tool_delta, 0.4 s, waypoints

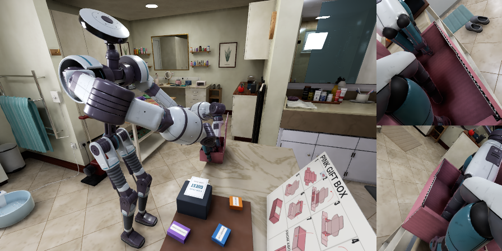R 114 549 848, 13 99 6, 29 -10 95, 0, tips 21 41 153, 26 66 153, 9 57 77. L 178 557 981, 20 98 8, 24 -12 96, 15, tips 22 -33 153, 23 -82 155, 9 -54 93. Base. Camera 585, -1 38 93, 100 3 0

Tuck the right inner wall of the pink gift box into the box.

R484481495499501500500t502514496i501494498m500499502 L484479511497501501516t500500499i497469501m499500501 B500500500
